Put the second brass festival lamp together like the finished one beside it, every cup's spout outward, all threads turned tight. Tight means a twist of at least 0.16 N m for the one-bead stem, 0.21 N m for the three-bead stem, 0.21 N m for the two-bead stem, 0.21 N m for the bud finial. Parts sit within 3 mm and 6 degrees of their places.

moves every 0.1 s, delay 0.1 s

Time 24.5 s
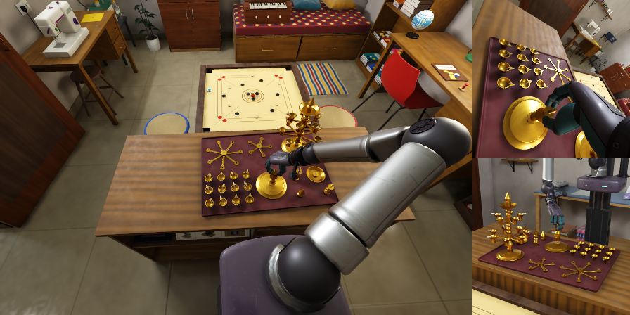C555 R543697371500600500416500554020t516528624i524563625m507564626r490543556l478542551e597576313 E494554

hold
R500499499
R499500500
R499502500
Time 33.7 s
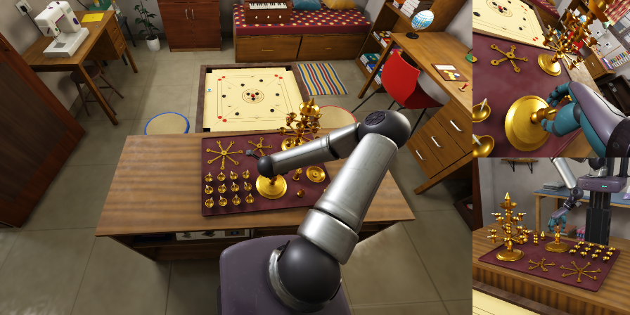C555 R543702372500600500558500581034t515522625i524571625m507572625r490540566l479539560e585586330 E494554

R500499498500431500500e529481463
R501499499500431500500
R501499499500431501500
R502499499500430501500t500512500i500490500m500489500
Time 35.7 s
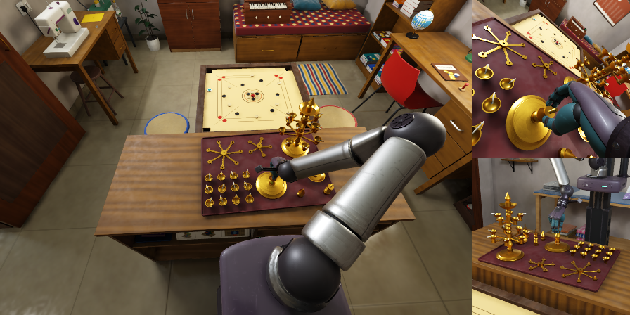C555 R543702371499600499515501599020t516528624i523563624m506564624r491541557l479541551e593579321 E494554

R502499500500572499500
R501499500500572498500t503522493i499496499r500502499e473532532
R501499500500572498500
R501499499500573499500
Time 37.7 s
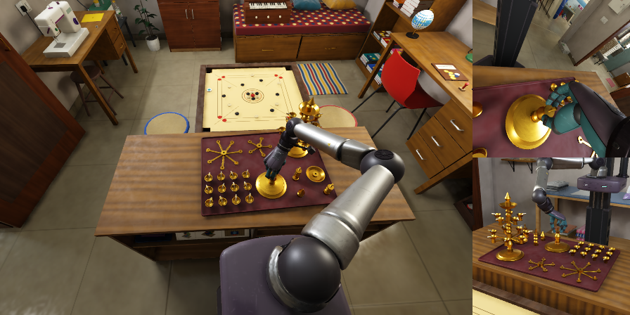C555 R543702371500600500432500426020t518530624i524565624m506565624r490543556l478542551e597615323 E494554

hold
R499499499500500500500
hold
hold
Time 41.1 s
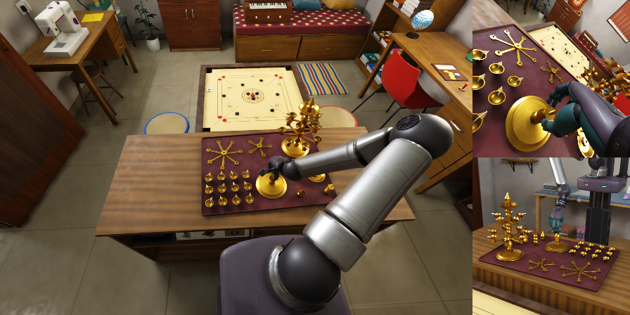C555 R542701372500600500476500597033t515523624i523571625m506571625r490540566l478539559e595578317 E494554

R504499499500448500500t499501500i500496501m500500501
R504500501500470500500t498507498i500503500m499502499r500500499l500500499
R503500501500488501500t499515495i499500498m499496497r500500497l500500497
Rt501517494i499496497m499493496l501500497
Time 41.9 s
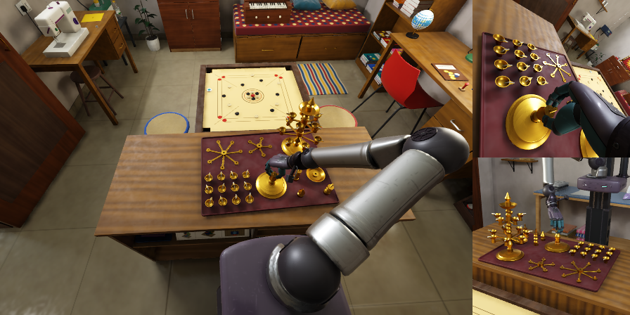C555 R543702371500600500420500561021t517529624i523565624m506565624r490540562l479540556e601582312 E494554

R499498503500558500500r500500497l500500498e484487512
R499498502500568500500t501521494m500491497l500500498
R500499502500571500500
R501499501500571499500t502523493i499495498m500493497r499501498l500501498
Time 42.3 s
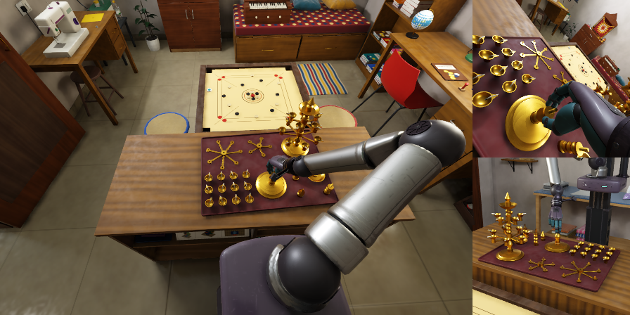C555 R543702371499600500462500593020t515527624i523562624m506563624r491540559l479540553e597579315 E494554

R501499500500571499500e472517536
R501499500500571499500
R501499499500572499500t504523493m499492497r500502499l500501499e471528535
R501499499500572498500
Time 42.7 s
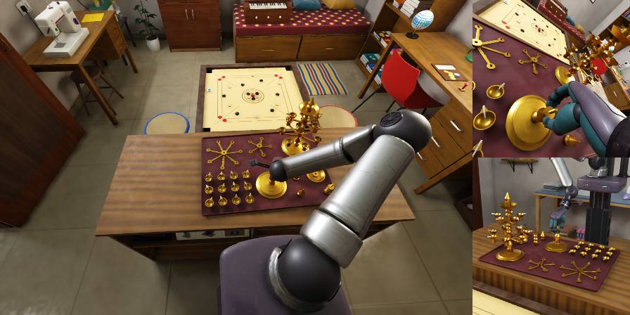C555 R543702372499600500541501591020t514528624i523562624m507564625r490541557l478541551e589583326 E494554

R501499499500572498500e475533528
R500499499499571499500
R500499499499571499500
R500499498499571499500e489533513
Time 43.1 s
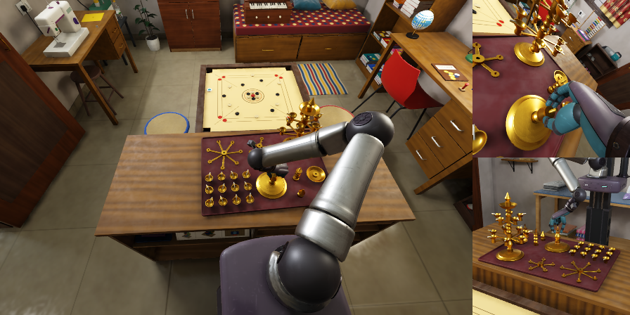C555 R544702371499600500595500533020t514528624i523563624m506564625r490542556l478542551e581593335 E494554

R500499498500572499500
R500499498500572500500t505520493i499493498m500490496r500501500
R500499498500572500500
R499499499499571500500t504519494
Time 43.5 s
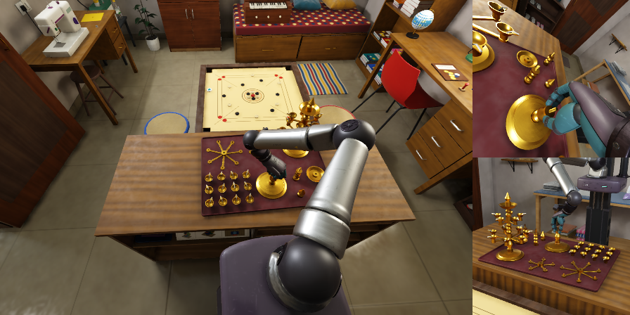C555 R544702371500600501588500453020t515530624i523564624m506565625r490543556l478542551e578603338 E494554

R499499499499571500500t502518494e516526492
R499499499499570500500
R499499499500570501500t501513496i499493498m500492497
R499499499500570501500t501512496i499494498
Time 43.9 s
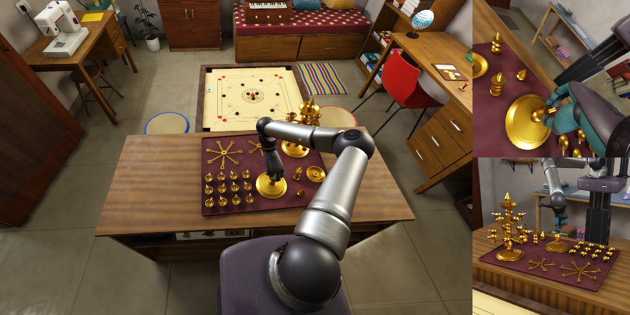C555 R544702371500600500525500403020t517530624i523565625m506565625r490543556l478542551e582611336 E494554

R499499499500570500500t500512496
R499499499500569500500
R499499500500553500500
R499499500500532501500
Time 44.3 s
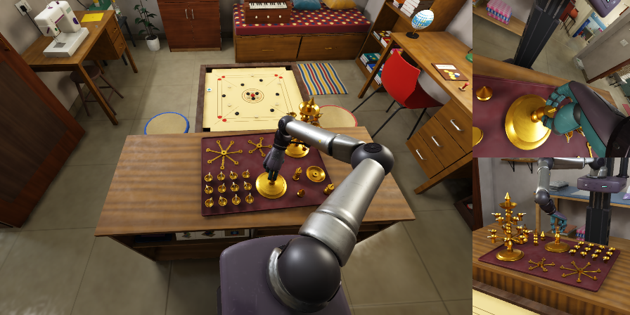C555 R543702371501600500447500415021t518529624i523565624m506565625r490543556l478542551e594614327 E494554

hold
Rt499515496
Rt499517495i499492498m500491496
Rt499519494i499491498m499490496
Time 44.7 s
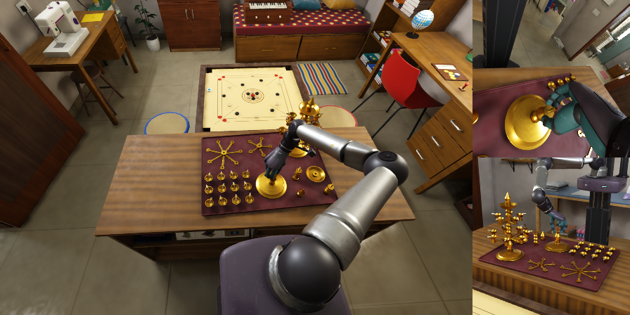C555 R543702371500600499425499433021t518529624i523565624m506565625r490543556l478542551e599615322 E494554

R499499499500500500500t499519494
hold
Ri498491497
hold
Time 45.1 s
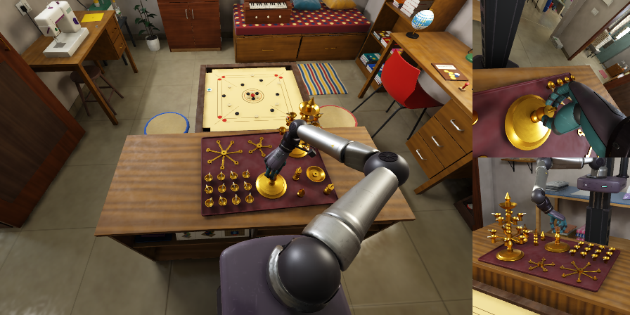C555 R543702371499600499425499434020t518529624i524564625m505564625r490543556l478542551e599615321 E494554

Rt499515496i499493498m500493497
R499499500501500499500t500505499i500498500m500498499
R499499500501501499500t500499500i500501500m500501500
R499499500501499499500t500497500i500503500m500503500
R499499499501493500500t499496500i500504500m500505500
R499500499500474500500
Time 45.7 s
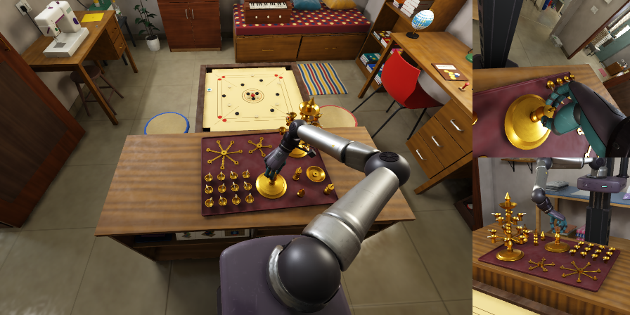C555 R543702371500600500424500435024t518527624i524567625m505566625r490543556l478542551e600615321 E494554

R500500498500454500500t499497500r500499501l500500501
R499500499500439499500t499498500i500501500m500501500r500498503l500498504
R500499499500433499500t498498500i500501500m501501500r500499503l500499503
R500499499500431499500i500502500r500499506l500499504
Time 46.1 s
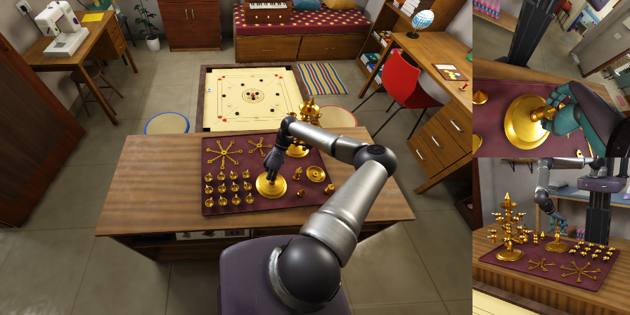C555 R543702371499600500457500410031t517523624i524569625m505570625r490542557l478541552e592614328 E494554

R500499499500431499500r500499505l500500503
R500499499500431499500r500500504l500500503e472484518
R500498499500431499500t499500500r500500502
R500498499499431499500r500500502l501500502
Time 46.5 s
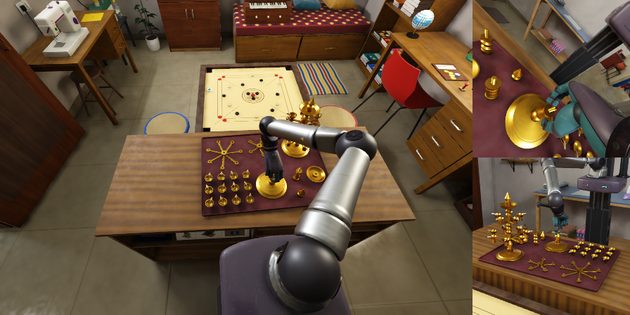C555 R543702371499600501534501406034t516522624i524571625m506571625r490541563l478540556e581609337 E494554

R500499499499431499500r500499502l501498503e490478504
R500499499500431499500l500500501
R500499499500432500500l500499501
R500499499500432500500
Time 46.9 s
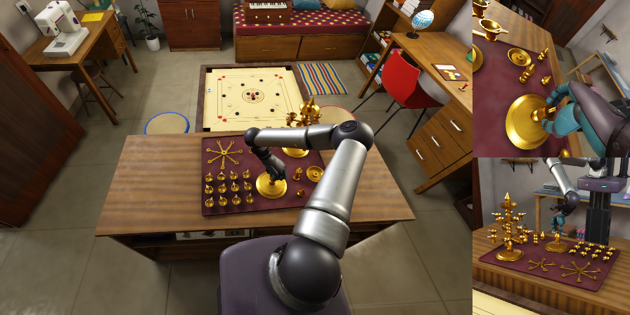C555 R544702371500600500592500460034t515522624i524571625m506571625r490540566l478539559e578602339 E494554

R500499499500432500500e511471487
R500499499500432500500
R500499499500432500500e520471478
R500499498500431500500
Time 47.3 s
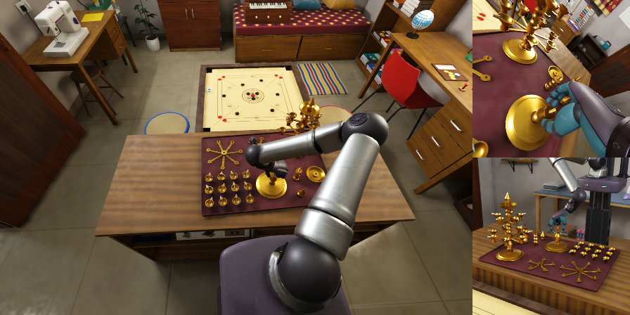C555 R544702371500600500593500537034t515522624i524571625m506571625r490540566l478539560e580592335 E494554

R500499498501431500500e527473469
R500499498501431500500
R500499498501432501500e530481464
R500499499500432501500
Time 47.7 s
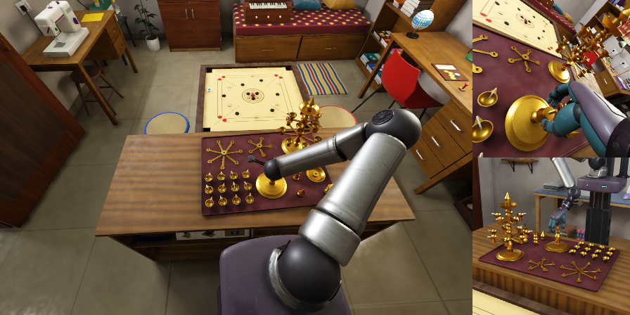C555 R543702372500600500537500593034t515522624i524571625m506571625r490540566l478539560e588582326 E494554

R500499499500432501500t500506500i499495500m500495500
R502499499500432500500t500511500i499489500m500489500
R503500498500435500500t500502500i499500500m500501500
R505500499501454500500t500508498i500501499m500501499r500500498l501500499
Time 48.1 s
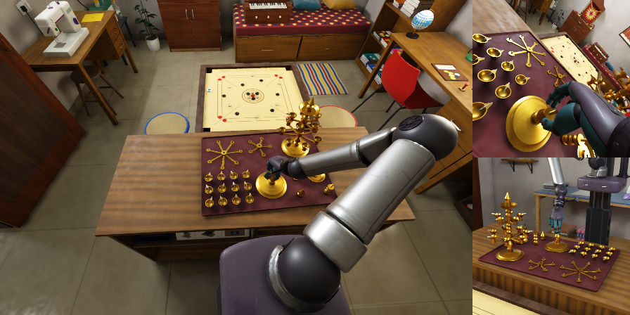C555 R542702371500600499460501592026t516525625i524566625m506566625r490540566l478539560e596578316 E494554

Rt500515495i499498498m500498497r500500497l501500497
R502499502500492501500t501520493i499493498m499493497r500500497
Rt500517494r500500497l501500497
R500498503t499518494i500492498m500490497r500500497
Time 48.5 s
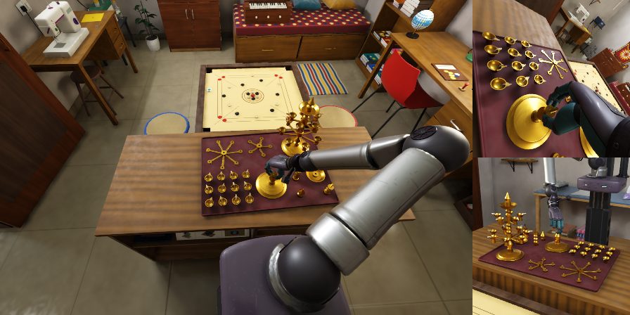C555 R543702370501600500426501568021t518530623i523565624m506567624r490540563l479539557e600581312 E494554

R500498503501505500500r500500497l501501498
R499498504501524500500r500500497l500500498
R499498504501545501500t499519494l500500498e487490510
R499498503501562501500r500501497l500500498e481492517
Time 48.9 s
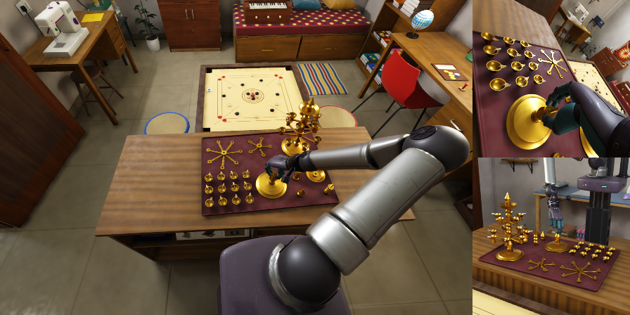C555 R543702370500600500431501572020t518530624i524564624m507566624r491540560l479540554e600580313 E494554

R500498503500569500500i499495499l500501498e478499524
R501499502500571499500
R502499502500571499500
R502499501500571499500t502521493m499492497r499501499l500501499e469519537
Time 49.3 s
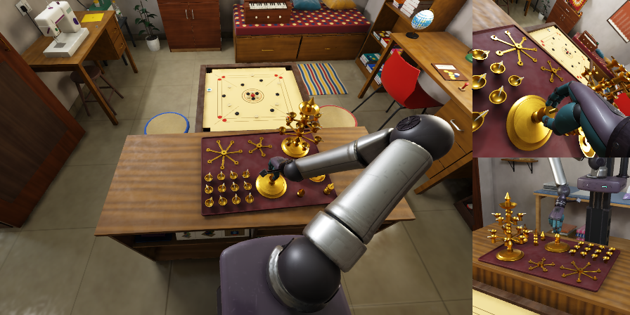C555 R543702371499600500496500600020t516529624i524562624m507565624r491541557l479540552e593579320 E494554

R502499500500571499500
R502499500500572499500e471529533
R502499499499572499500r500502499l500501500
R502499499499572499500e478533524
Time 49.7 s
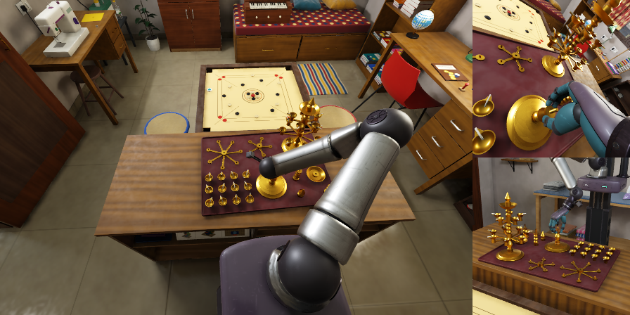C555 R543702371499600500569501573020t516529624i524562624m506565624r490541556l478541551e584586331 E494554

R501499498499571499500
R501499498499571499500e487534515
R500499498499571499500
R500499498499571500500
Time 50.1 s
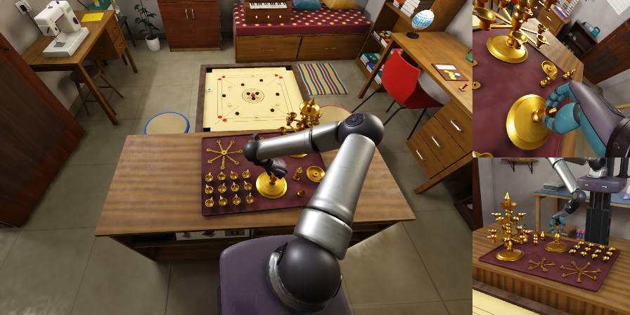C555 R544702371499600501600501500020t516530624i524563624m506566624r490543556l478542551e578596337 E494554

R500499498499570500500e504530501
R499499498500570500500
R499499498500569500500
R499499498500569500500
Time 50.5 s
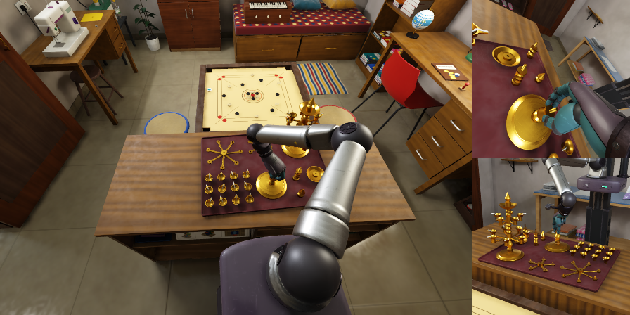C555 R544702371500600500568500427020t517530624i524564624m506566624r490543556l478542551e578606338 E494554

R499499498500569501500
R498499498500569501500
R498499499500569501500e537516472
R498499499500569501500t500518494i498493498m500490497
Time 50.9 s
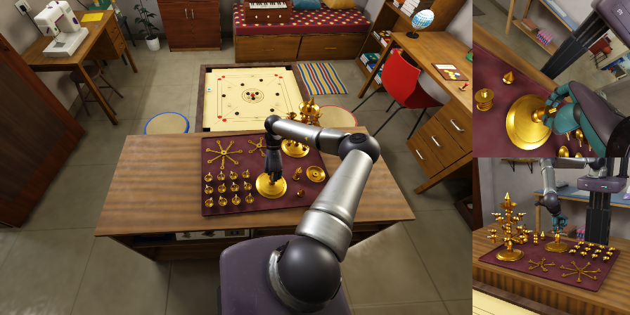C555 R544702371501600500494500400020t518530624i524564624m506566624r490543556l478542551e586612334 E494554

R498499499500566501500
R498499500501547501500
R497499500501526500500
R497499501501509500500
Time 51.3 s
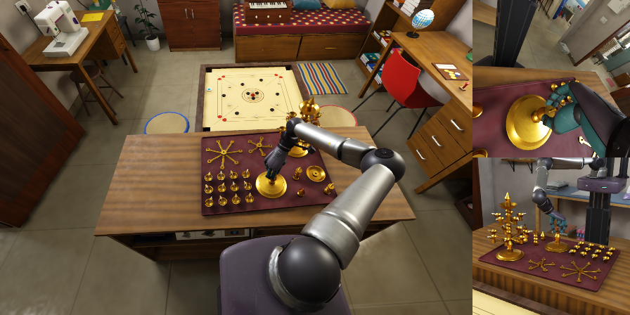C555 R544701371500600499428499430020t519530624i523564624m506566625r490543556l478542551e598614323 E494554

Rt498519494
hold
hold
R499499499500500500500
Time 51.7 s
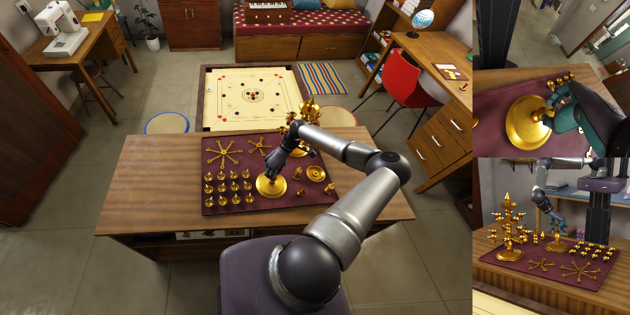C555 R543701371500600499423499437020t519530624i523564625m506565625r490543556l478542551e600614321 E494554

Rt496518493
hold
hold
R499499499500500500500
hold
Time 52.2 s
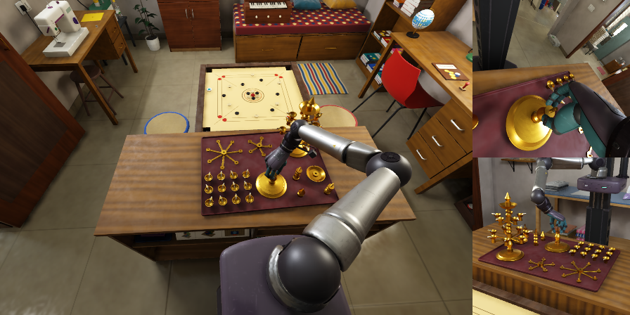C555 R544701371500600498422499438020t518530624i523564625m506566625r490543556l478542551e600614321 E494554

hold
hold
R499499499500500500500
hold
hold
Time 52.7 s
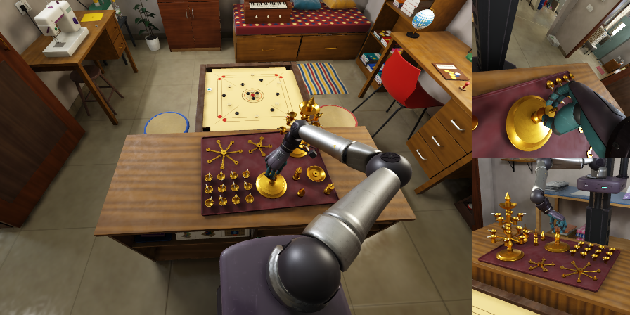C555 R544701371499600497421498438020t518530624i523564625m506566625r490543556l478542551e600615321 E494554

hold
R498499500502499499500t497515496i499495499m500492497
R497499501503499499500t499506499i500498500m500497499
R497499501503498499500t500499500i500501500m500501500
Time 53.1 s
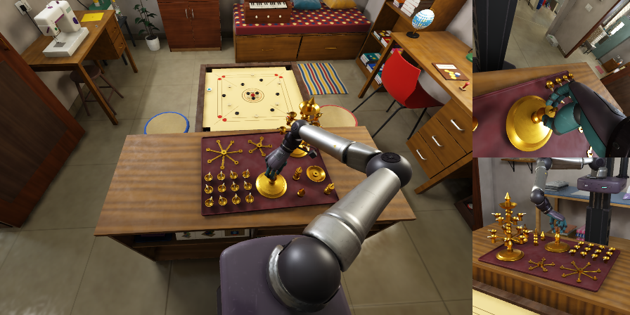C555 R544701371499600497421498439020t518530624i523564625m506566625r490543556l478542551e600615320 E494554

R498499501503492500500t500497500i500503500m500503500
R498500501502473500500t499496500i500504500m500505500
R499500500501451500500m500503500
R499500499501436499500i500502500
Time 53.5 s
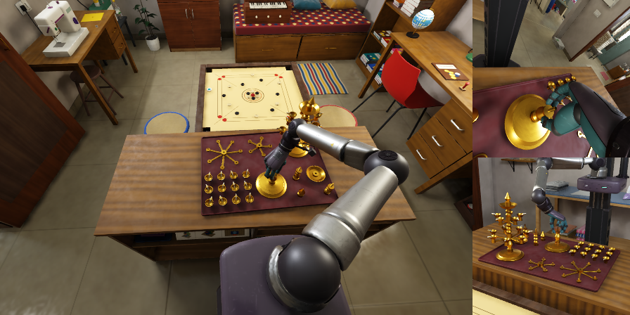C555 R543701371499600500431500427028t518526624i523568625m506570625r490543556l478542551e599614322 E494554

R499499499500430499500t499498500m500501500r500499502l500500502
R500498499500428499500t498498500i500502500r500498506l501498505
R500499499500427499500t498498500r500499504l501497504
R500499499500427500500r500497504l501498504e472484518
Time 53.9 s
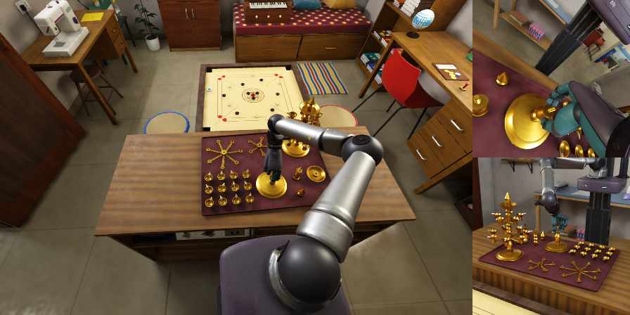C555 R543701371500600500504500400032t517524624i523570625m506571625r490541560l478541554e586612333 E494554

R501499499500427499500t499499500r500498504l500500503
R501499499500428499500l500500503
R500499499500428499500
R500499499500428499500r500500502e496474499
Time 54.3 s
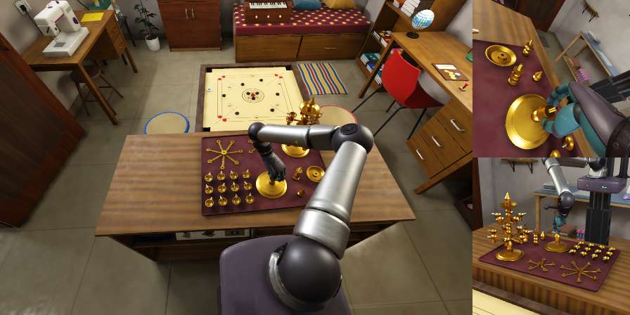C555 R544702371499600500577501436033t516523624i523571625m506571625r490539564l478539558e579605338 E494554

R500499499500428499500r500501501l500500501
R500499499500429500500r500501501
R500499499500429500500r500501501e513469485
R500499499500429500500
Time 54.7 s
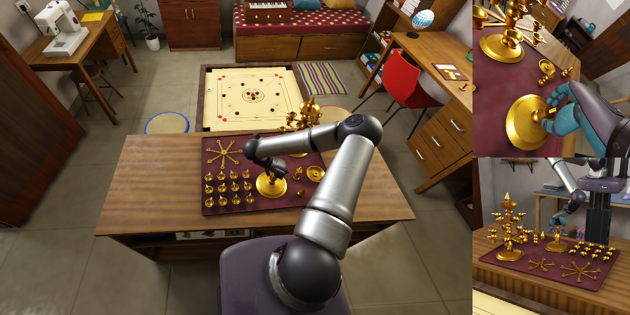C555 R544701371500600500599500515033t516523624i523571625m506571625r490540565l478539559e578596337 E494554

R499499498500429500500e523470475
R499499498500429500500
R500499498501429500500e530474465
R500499499501428500500
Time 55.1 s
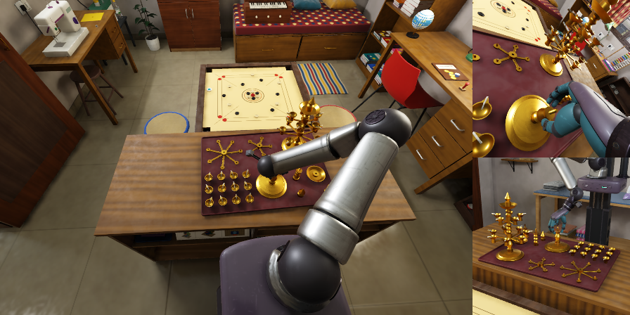C555 R543701372500600499556501583033t516523624i523571625m506571625r490540566l478539559e585585330 E494554

R500499498501428501500e531482462
R500499498500428501500
R501499498500429500500t499504500i500496500m500496500
R502499499500429500500
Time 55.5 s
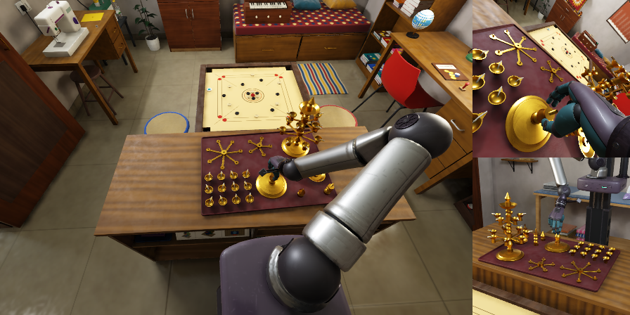C555 R542701372500600500476500597033t515523624i523571625m506571625r490540566l478539559e593578319 E494554

R504499499500433500500t500499500i500496500m500496500
R505499499500452501500i500496500m500496500
R505499500500474501500i500496500m500496500e508512496
Ri500496500m500496500
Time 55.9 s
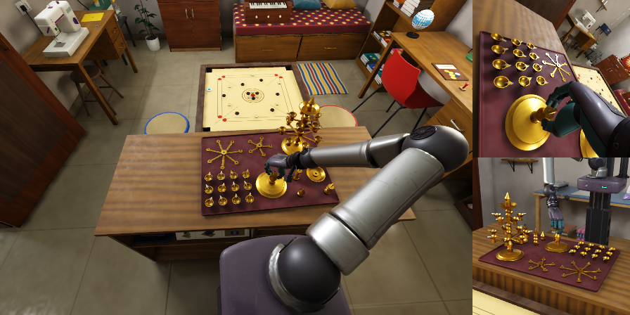C555 R543701371501600500419501558028t516522624i523565625m506565625r490540566l478539559e600581313 E494554

Rt500501500i500501500m499500500
Rt500509499i500497499m500497499r500500499l501500499
Rt501521495i499491497m500491496r500500497l501500497
Rt503530490i498485495m500486494
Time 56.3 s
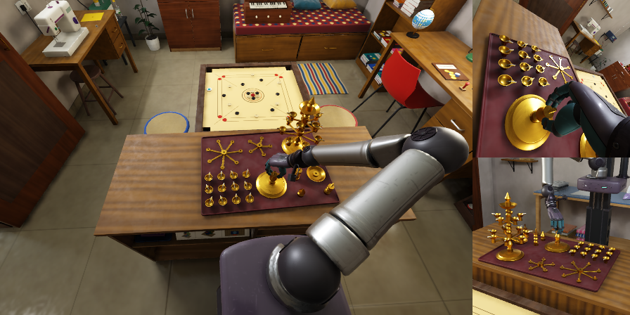C555 R543701371500600500416500555023t516526624i524564625m506564625r490540565l479539559e601582312 E494554

Rt503529488i497485494m499485493r500500497l501500497
Rt503530488i497483494m499484493r500500497
Rm499484493r500500497l500500498
Rr500500497l500500498
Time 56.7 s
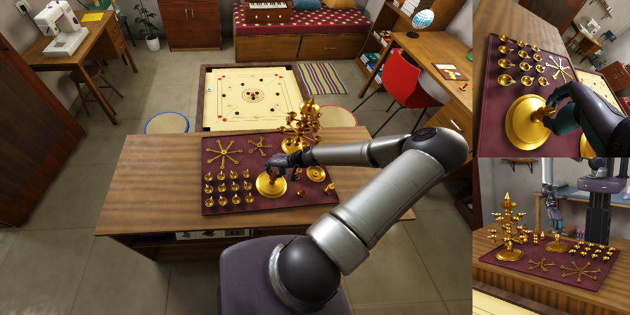C555 R543701371500600500417500555020t516529624i523563625m506563625r490540561l479539555e601582312 E494554

Rr500500497l500500498
hold
R499499500501504500500r499501498l500501498
R499499500500522500500
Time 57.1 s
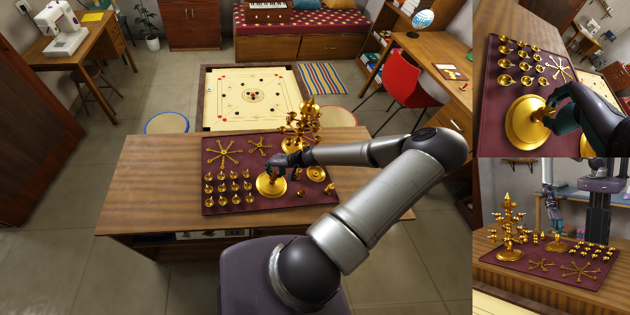C555 R543701371500600500417500555020t516528624i524563625m506563625r491540558l479540553e601582312 E494554

R499499500500543500500
R499499500500558500500r500501499l500501499
R499499500500565500500e481491517
R499500500500567499500
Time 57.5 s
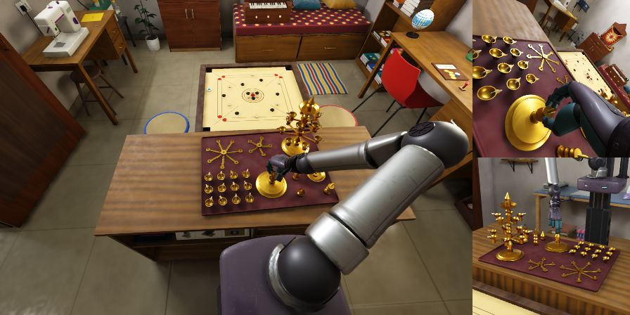C555 R543701372499600499451500587020t515527624i523562625m506562624r490541557l478541551e598579313 E494554

R500500499500568499500m499486494r500501499e475507531
R500500499500568499500
R500500499500568499500e473521535
R500500499500568499500t505533487i498486495r500501499
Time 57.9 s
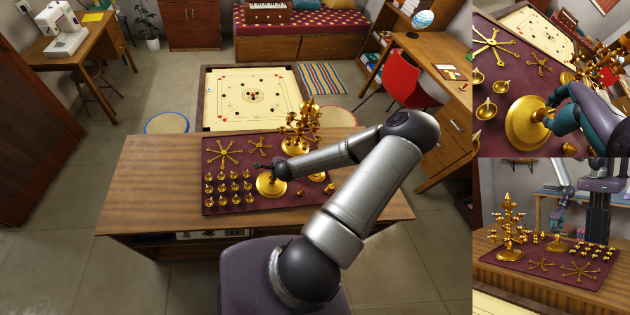C555 R543701372499600500526501596020t514527624i523561625m506561625r490542556l478541551e591580322 E494554

R499500499500568499500e472529533
R499500499499568499500
R499500499499568499500e477533525
R499500499499568499500
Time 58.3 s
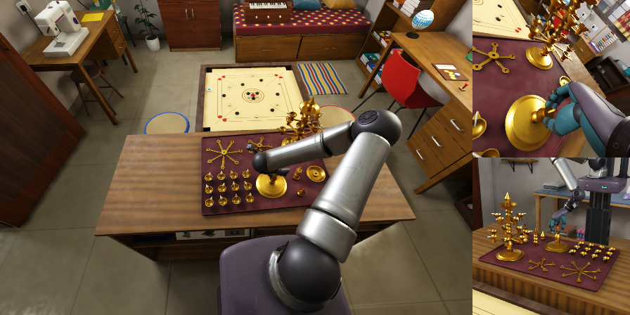C555 R544701372499600500587501550019t513527624i524561625m506562625r490543556l478541551e583588333 E494554

R498500499500568499500t508533487
R498500499500568500500e492533511
R498500499500565500500
R498500499499554500500
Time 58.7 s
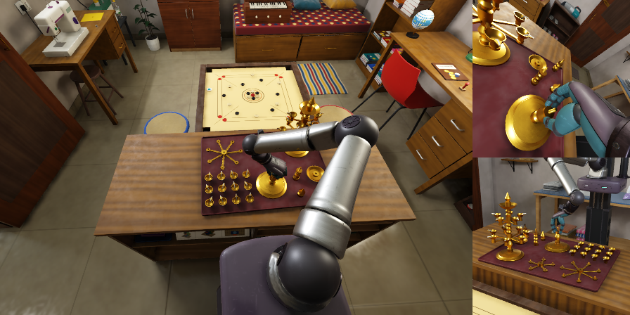C555 R544701371500600500597500474019t513528624i524562625m506563625r490543556l478541551e577598338 E494554

R499500500499542500500
R499500500500533500500
R499500500501529500500t507531488i497484494
R499500500501528500500
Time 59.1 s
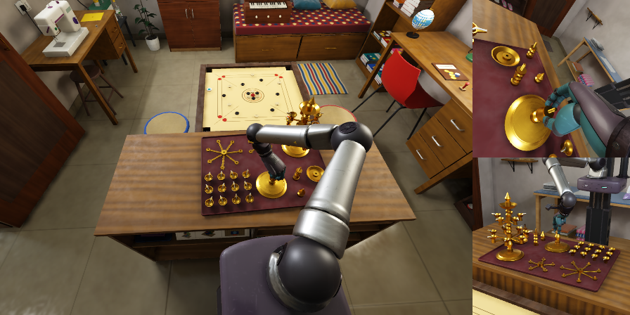C555 R544701371500600500573499431019t515528624i524562625m506563625r490543556l478541551e578604339 E494554

R499500500500527501500
R500500501500527501500
R500500501500527501500
R500500501501528500500
